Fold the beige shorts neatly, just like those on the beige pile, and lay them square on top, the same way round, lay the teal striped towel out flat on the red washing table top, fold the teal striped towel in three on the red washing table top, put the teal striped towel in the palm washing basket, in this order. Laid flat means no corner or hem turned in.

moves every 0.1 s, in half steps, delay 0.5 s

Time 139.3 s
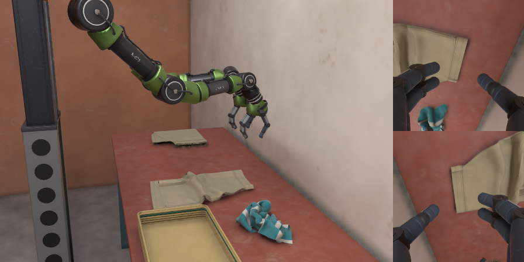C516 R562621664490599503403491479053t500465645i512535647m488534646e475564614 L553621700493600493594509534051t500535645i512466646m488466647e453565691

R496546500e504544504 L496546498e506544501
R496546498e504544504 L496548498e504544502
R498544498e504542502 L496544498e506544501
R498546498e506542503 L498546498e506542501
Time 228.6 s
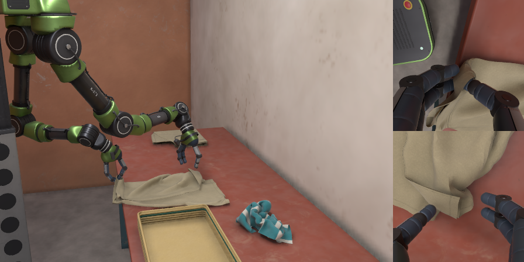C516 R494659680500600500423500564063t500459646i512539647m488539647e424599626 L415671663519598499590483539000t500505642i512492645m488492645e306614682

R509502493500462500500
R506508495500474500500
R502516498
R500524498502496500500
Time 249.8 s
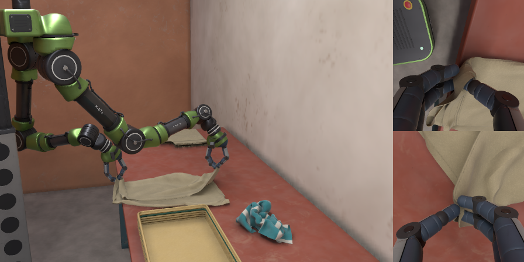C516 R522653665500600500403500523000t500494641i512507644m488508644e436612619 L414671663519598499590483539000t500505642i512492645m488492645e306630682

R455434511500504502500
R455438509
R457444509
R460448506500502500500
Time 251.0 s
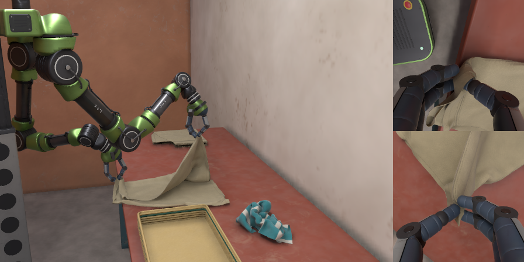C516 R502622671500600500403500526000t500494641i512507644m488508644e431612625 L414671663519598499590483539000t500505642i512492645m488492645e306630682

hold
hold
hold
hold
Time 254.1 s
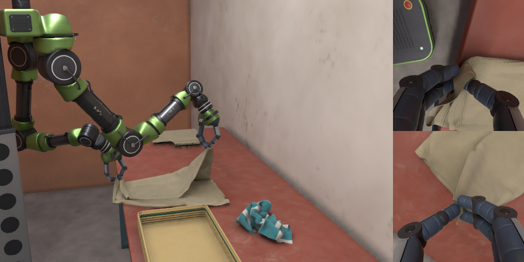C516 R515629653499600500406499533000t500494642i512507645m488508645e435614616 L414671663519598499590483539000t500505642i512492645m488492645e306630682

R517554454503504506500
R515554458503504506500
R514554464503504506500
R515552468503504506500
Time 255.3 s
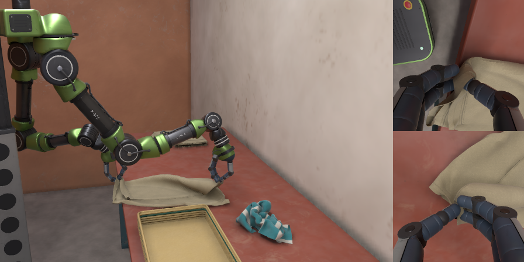C516 R526659628487599505410486540000t500494642i512507645m488508645e438616603 L415671663519598499590483539000t500505642i512492645m488492645e306630682

R501534492
R501530492500502502500
hold
R500508498
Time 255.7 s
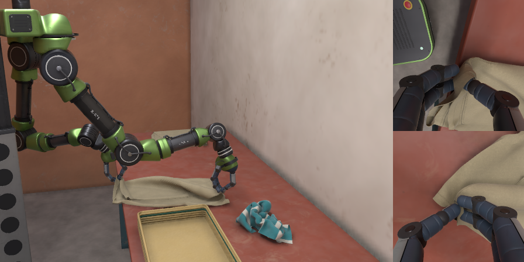C516 R527667625484598507410482541000t500494642i512507645m488507645e439616602 L415671663519598499590483539000t500505642i512492645m488492645e306630682

hold
R498498500
hold
hold
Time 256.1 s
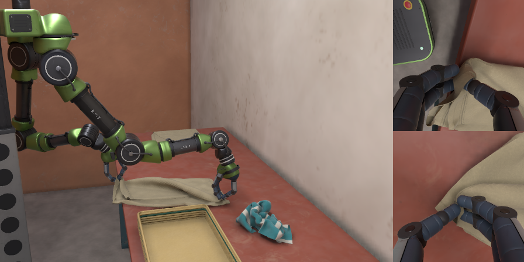C516 R528674624481598508411480542000t500494642i512507645m488507645e440615601 L415671663519598499590483539000t500505642i512492645m488492645e306630682

hold
Rt500513493i500489495m500488494
R500496498t500504498i500497498m500496498
Rt500491502i500508501m500507500
R502496498t500489504i500508502m500508502
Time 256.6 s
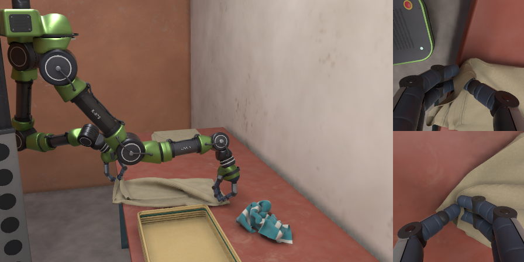C516 R528675623481598508412480542000t500494642i512507645m488507645e440615601 L415671663519598499590483539000t500505642i512492645m488492645e306630682

Rt500482504i500516502m500515502
R500496500t500491502i500507501m500508501
R500494500t500490500i500510500m500510500
R500492500t500498500i500503500m500503500
R500484498500500496500t500493500i500508500m500508500
R500474498497502494500t500496500i500504500m500504500
R500466498497504490500t500492500i500508500m500508500
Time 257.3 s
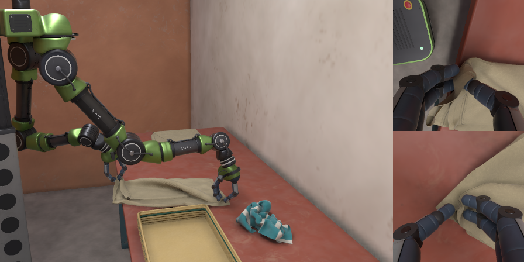C516 R529675623481598508412480542014t500484645i512515646m488515646e441615601 L415671663519598499590483539000t500505642i512492645m488492645e306630682

R500464498495504491500t500497500i500503500m500503500
R500464498495504491500t500494500i500506500m500506500
R498466498495504491500
R490472499495508493500i500504500
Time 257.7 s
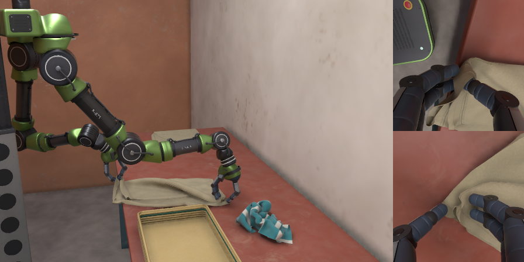C516 R529673623482598508411481542033t500475646i512524646m488525647e440615601 L415671663519598499590483539000t500505642i512492645m488492645e306630682

R478480498497512494500
R466486500498516496500
R458488501496520496500
R450486504495524494500
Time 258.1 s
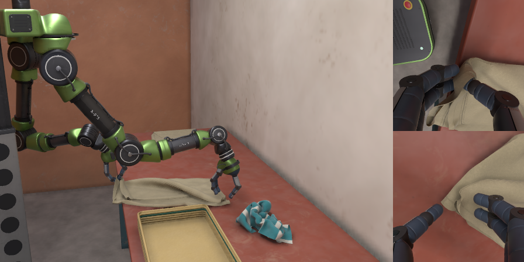C516 R530667623488599506412487545045t500469646i512530647m488530647e438616601 L415671663519598499590483539000t500505642i512492645m488492645e306630682

R444486504495526494500
R438486507495528494500
R434486507495530494500
R433490510493532495500
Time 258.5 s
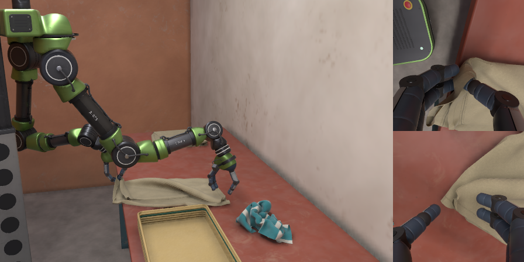C516 R526664622492600504415491552049t500466646i512533646m488533647e433619601 L415671663519598499590483539000t500505642i512492645m488492645e306630682

R431494510495532494500
R431496512496532498500
R431498514498530500500
R435500515498530500500
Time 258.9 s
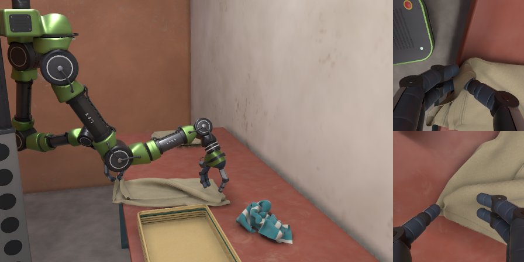C516 R516661623497600502424496565049t500466646i512533646m488533647e425623601 L415671663519598499590483539000t500505642i512492645m488492645e306630682

R438502517500528500500
R441504515500524502500
R445502514500522502500
R453504513500520502500
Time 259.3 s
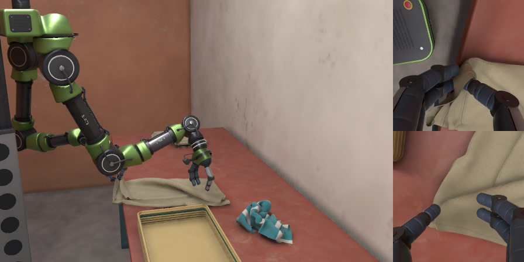C516 R505660625500600500437500578049t500466646i512533646m488533647e419626601 L415671663519598499590483539000t500505642i512492645m488492645e306630682

R461504512500516502500
R477502509
R488500503500504500500
hold
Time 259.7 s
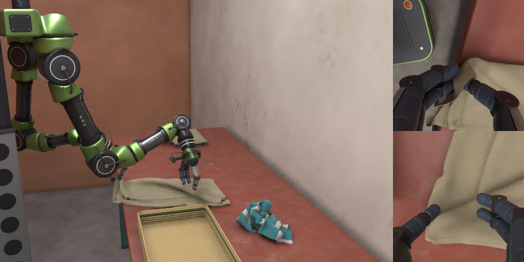C516 R494661628501600500452500588049t500466646i512533646m488533647e414627600 L415671663519598499590483539000t500505642i512492645m488492645e306630682

hold
hold
R492502503t500502500i500499500m500498500
R485506506502500502500t500510498i500493499m500492499
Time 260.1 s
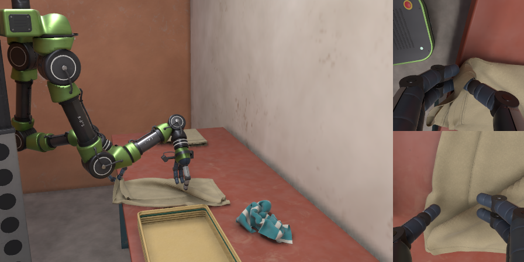C516 R487662630500600500461500592049t500466646i512533646m488533647e411628600 L414671663519598499590483539000t500505642i512492645m488492645e306630682

R479512510502502502500t500503500i500498500m500498500
R475516513t500511497i500491498m500491498
R471520513504502502500t500498501i500500501m500501501
R471522513504502502500
R471526513504504502500m500503501
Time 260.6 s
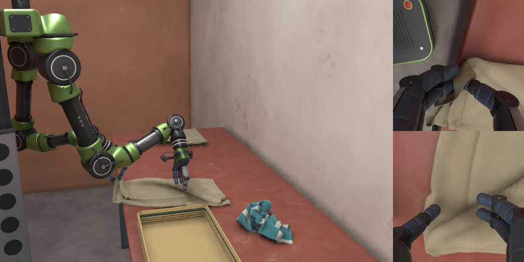C516 R486662630500600500461500592046t500468645i512532646m488531647e410628600 L415671663519598499590483539000t500505642i512492645m488492645e306630682

R471528513504504502500i500501500
R473530511
R477530509504502502500
R481530506
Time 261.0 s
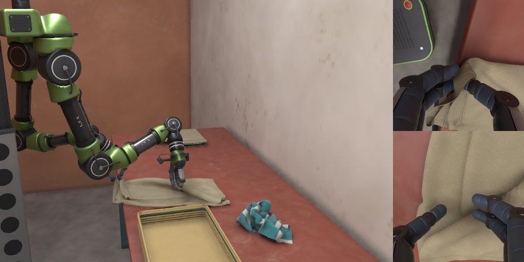C516 R482666633499600502463498593038t500473645i512528646m488528647e408629599 L414671663519598499590483539000t500505642i512492645m488492645e306630682

R485530506502500500500
R488526503
R490520503
R492512501
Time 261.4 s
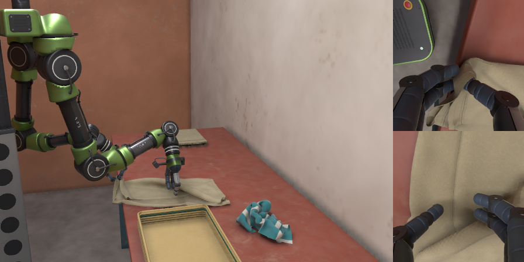C516 R477671635498600504464495593041t500470646i512529647m488529647e405630597 L414671663519598499590483539000t500505642i512492645m488492645e306630682

hold
hold
hold
R498502502t500503500i500499500m500498500
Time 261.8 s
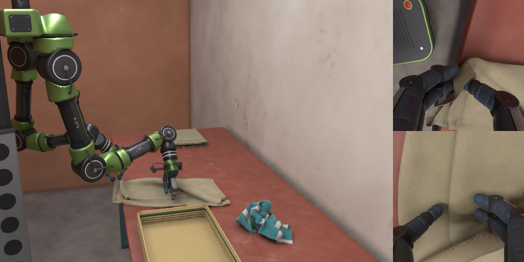C516 R475676636498600505465495593041t500470646i512529647m488529647e403630597 L414671663519598499590483539000t500505642i512492645m488492645e306630682

R498502502502500502500t500508498i500495499m500494499
R496502504t500515495i500489497m500489497
R496502504504500502500t500522492i500483495m500483495
R497500506t500520492i500484495m500483495
R496498504t500514495i500488497
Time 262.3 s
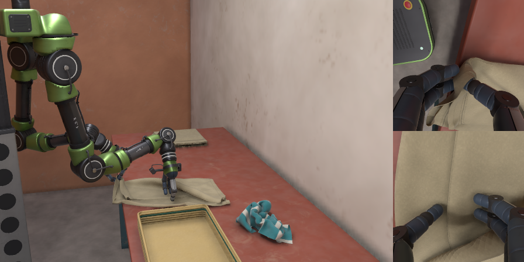C516 R474677636498600505464495593041t500470646i512529646m488528647e402631596 L414671663519598499590483539000t500505642i512492645m488492645e306630681

R496498504t500505500i500493500m500493499
R496498504502500500500t500501502i500497501m500497501
R496498504t500500502i500498501m500498501
R496498504t500500502
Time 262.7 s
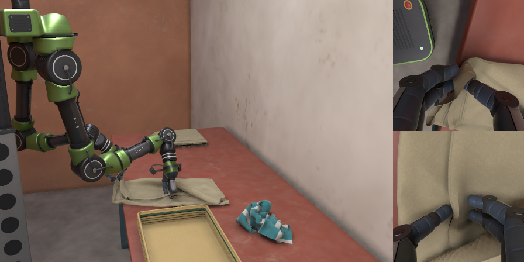C516 R474677637497600507464493593008t500490639i512515643m488514643e403631596 L414671663519598499590483539000t500505642i512492645m488492645e306630681

R496500504t500499502i500499501m500500501
R497500506502500502500t500500501m500499501
R497500506t500502500i500498500m500498500
R496500504t500504499i500496499m500496499
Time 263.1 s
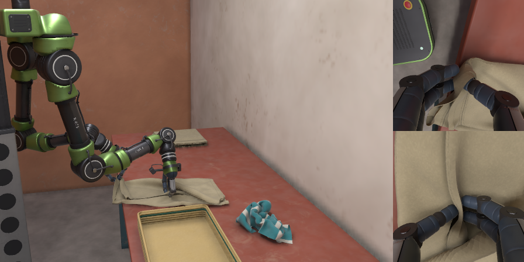C516 R474677638497600507464492593005t500490641i512513644m488512644e403630596 L414671663519598499590483539000t500505642i512492645m488492645e306630682

R496500504502500500500t500507497i500494498m500494498
R496500504t500509496i500492497m500493497
R497500506502500500500t500514494i500489496m500489496
R496500504
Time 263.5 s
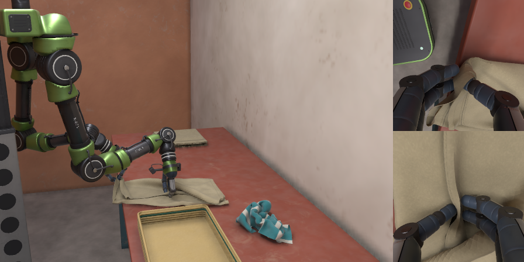C516 R473677639496600508465491593006t500489643i512512645m488511645e403630597 L414671663519598499590483539000t500505642i512492645m488492645e306630681

R496500504t500513494i500489496
hold
Rt500516492i500486494m500487494
hold
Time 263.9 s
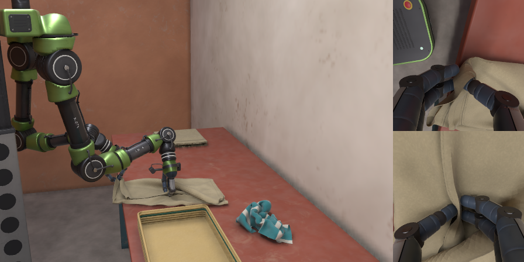C516 R473677640496600509465490593003t500491642i512511645m488510644e403630597 L414671663519598499590483539000t500505642i512492645m488492645e306630681

hold
Ri500486494
hold
hold
hold
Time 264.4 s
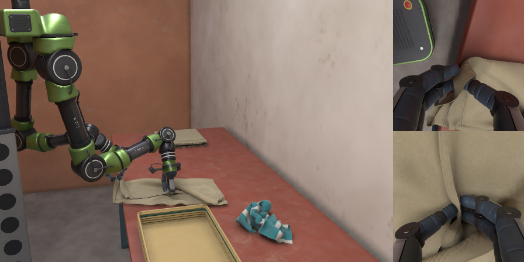C516 R473677641496599509465490593002t500491643i512511645m488509645e403630597 L414671663519598499590483539000t500505642i512492645m488492645e306630681

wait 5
R498494496
R497488494500502498500
R495482491500504496500
R495478489500504496500
R492480487500504496500
R492484485499506494500
R492490483499508494500
R492494479499508494500
R489496475502508496500
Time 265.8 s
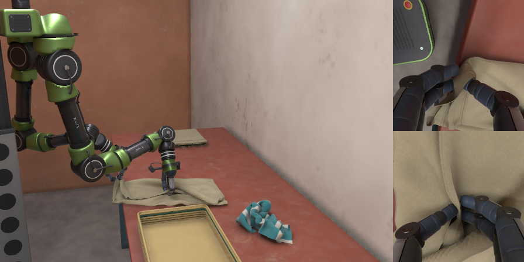C516 R473676640497600509465490593002t500491643i512511645m488509645e402631597 L415671663519598499590483539000t500505642i512492645m488492645e306630681

R489496473502508496500
R489496473501508494500
R487498471501508494500
R486498469501508494500
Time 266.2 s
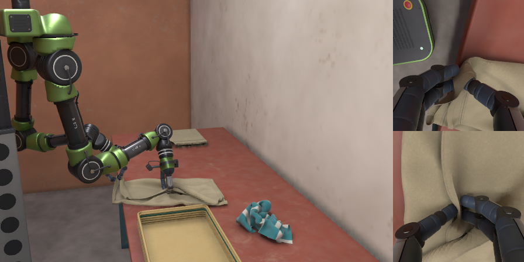C516 R472673637501600509468492594002t500491643i512511645m488509645e400631595 L414671663519598499590483539000t500505642i512492645m488492645e306630682

R484498468502508496500
R486496469499508494500
R484498470500508496500
R487498471500506496500
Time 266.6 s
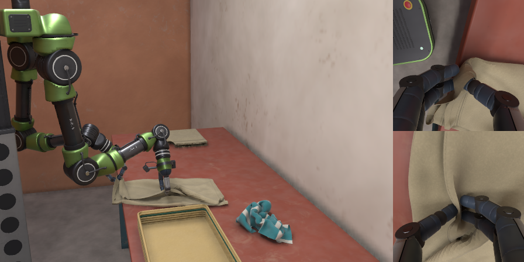C516 R470672633504599510473492596002t500491643i512511645m488509645e397632592 L414671663519598499590483539000t500505642i512492645m488492645e306630682

R487500471502506496500
R489498475502506496500
R490500479
hold
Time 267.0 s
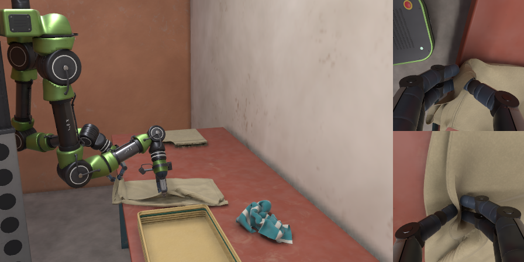C516 R468672627508599510477492597002t500491643i512511645m488509645e392632588 L414671663519598499590483539000t500505642i512492645m488492645e306630681

R495500494
hold
hold
R498498498
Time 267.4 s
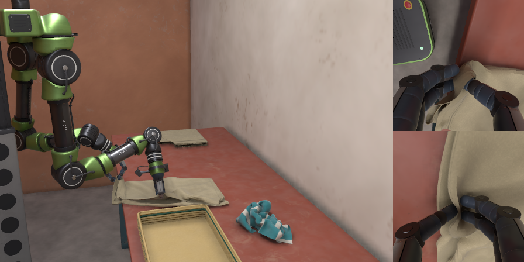C516 R466672623511599510481492598002t500491643i512511645m488509645e388632585 L414671663519598499590483539000t500505642i512492645m488492645e306630681

hold
hold
hold
R500498498
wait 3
R498498498
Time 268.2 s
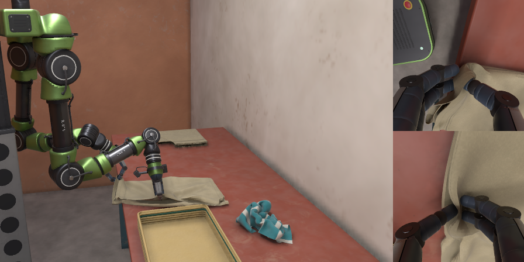C516 R465672621511599510482492598002t500491643i512511645m488509645e387632584 L415671663519598499590483539000t500505642i512492645m488492645e306630681

R498494498500500498500
R498488498500500496500
R498482498501500494500
R498474498503502492500
R500470498503502490500
R500466500503500488500
R500462500503500488500t500516492
R500460500503500488500
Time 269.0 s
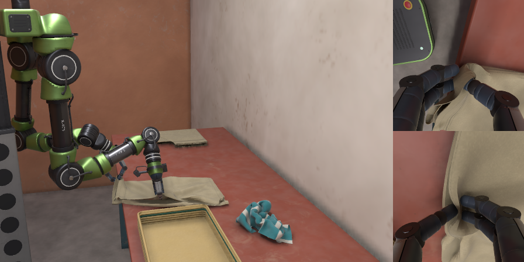C516 R465671621513599511482492598002t500491643i512511645m488509645e386632583 L415671663519598499590483539000t500505642i512492645m488492645e306630681

R500460500503500488500
R500462498503500488500
R500464498505500487500
R498466498503500488500
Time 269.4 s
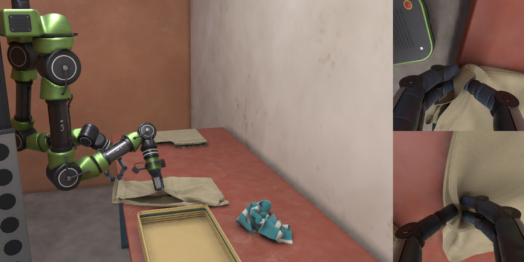C516 R466666621519597512482492598002t500491643i512511645m488509645e385632582 L415671663519598499590483539000t500505642i512492645m488492645e306630681

R498468500503500490500
R500472500503500492500
R500482500501500494500
R500490498
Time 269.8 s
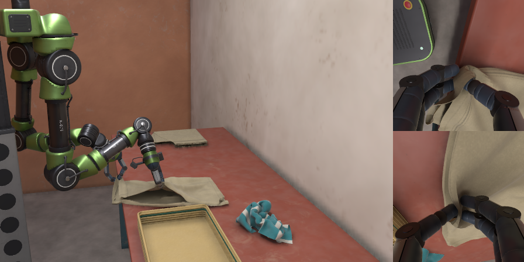C516 R466658621527595514481491598002t500491643i512511645m488509645e383632581 L415671663519598499590483539000t500505642i512492645m488492645e306630681

hold
R498498498
hold
hold
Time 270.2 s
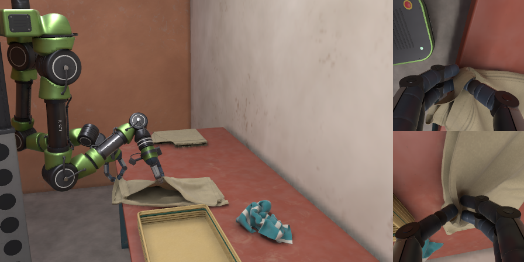C516 R466653621532593516480490598002t500491643i512511645m488509645e382632580 L415671663519598499590483539000t500505642i512492645m488492645e306630681

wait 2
R500504498500500502500
R500512498498500504500
R500520498499502506500
R500524498497502506500
R500528498497502506500
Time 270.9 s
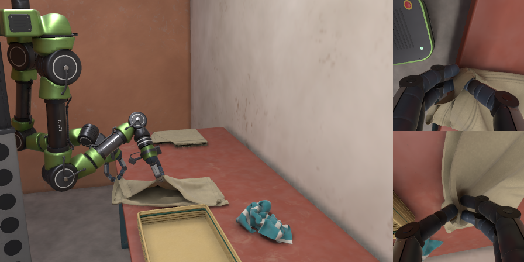C516 R466653621533593515480491598002t500491643i512511645m488509645e382632580 L415671663519598499590483539000t500505642i512492645m488492645e306630681

R500532498497500508500
R502536498497500510500
R502538498495502511500
R502538498495502511500
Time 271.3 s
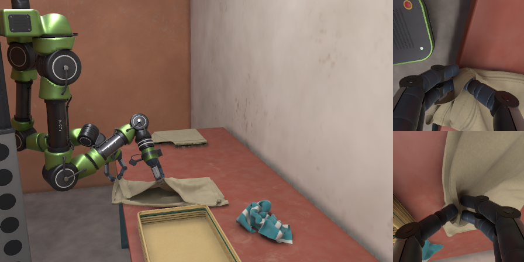C516 R466656621530594514481491598002t500491643i512511645m488509645e383632581 L414671663519598499590483539000t500505642i512492645m488492645e306630681

R500538498495502511500
R500536496497502510500
R500534498497502510500
R502532498497500508500
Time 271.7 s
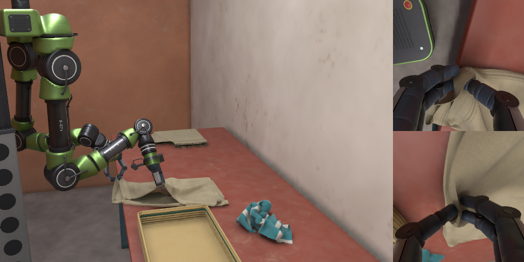C516 R467663621524596512482492598002t500491643i512511645m488509645e384632582 L414671663519598499590483539000t500505642i512492645m488492645e306630681

R502530498497500508500
R500526498497500506500
R500520498
R498512498498500502500
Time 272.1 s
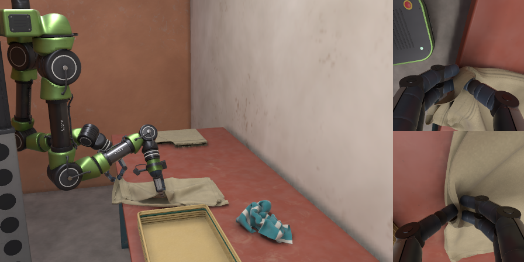C516 R467670620518598509484494598002t500491643i512511645m488509645e386632583 L414671663519598499590483539000t500505642i512492645m488492645e306630681

hold
hold
hold
R500498498
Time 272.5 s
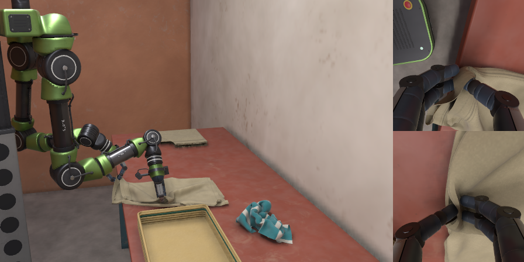C516 R467674620514599507484495599002t500491643i512511645m488509645e387632584 L415671663519598499590483539000t500505642i512492645m488492645e306630681

R500496498t500510495i500491496m500492496
R500496496t500498500i500501500m500503500
R500496496t500491503i500507502m500508502
Rt500483503i500514502m500515502
R500496496t500487503i500510502m500509502
Rt500484501i500512500m500512501
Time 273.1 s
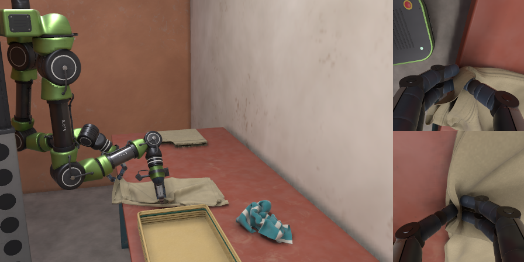C516 R467676620513599507484495599002t500491643i512511645m488509645e387632584 L415671663519598499590483539000t500505642i512492645m488492645e306630681

R500494496t500496500i500503500m500503500
R498486498500502498500t500493500i500507500m500508500
R498476498499502494500t500497500i500505500
R500466500499502490500
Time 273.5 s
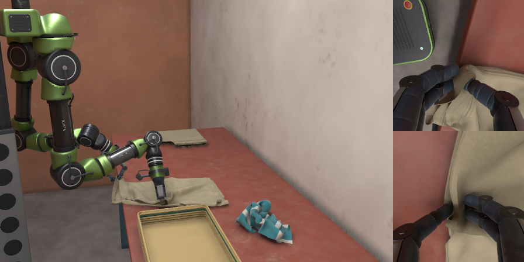C516 R468675619513599507484495599026t500478645i512521647m488521647e387632584 L414671663519598499590483539000t500505642i512492645m488492645e306630681

R502462500501502490500
R504462500501504488500
R508466497501504488500
R516474498499504492500
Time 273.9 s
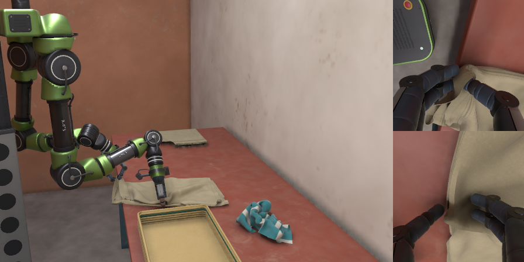C516 R468673619514599507485495599040t500470646i512528647m488528647e387632584 L415671663519598499590483539000t500505642i512492645m488492645e306630681

R524480499500504496500
R536484502500506500500
R549484505502506500500
R561486505502506500500
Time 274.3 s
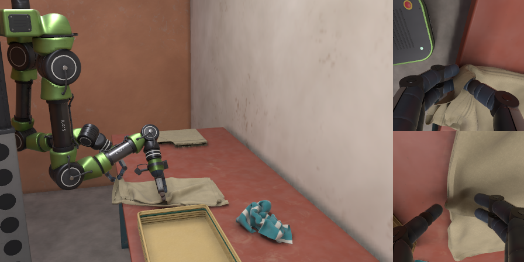C516 R469667619520598507486496599044t500469646i512530647m488530647e387632584 L414671663519598499590483539000t500505642i512492645m488492645e306630681

R567488505502506500500
R571490504502506500500
R569492504502506500500
R567496505500508502500
